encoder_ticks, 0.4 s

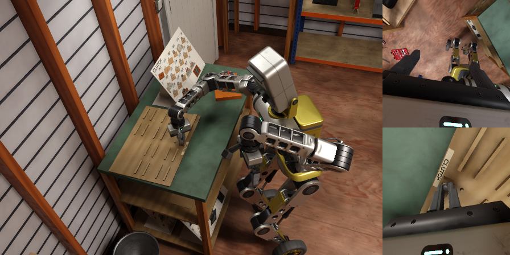R joints 58 51 -61 100 72 -97 -53, 447 -260 44, -2 0 -100, 99 11 -2, 11. L joints 7 142 28 95 -31 109 -153, 283 287 466, 0 0 -100, 0 -100 0, 110. Torso joints 372. Base. Camera 550 981 1527, -9 -66 -75, -97 24 -10
2708,2624,1357,3181,2866,944,1439,11,2124,3665,2368,3130,1699,3284,303,110,372,0,0,2048

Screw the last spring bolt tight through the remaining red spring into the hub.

2726,2626,1367,3190,2882,919,1445,7,2125,3665,2368,3130,1699,3284,303,110,372,0,0,2048
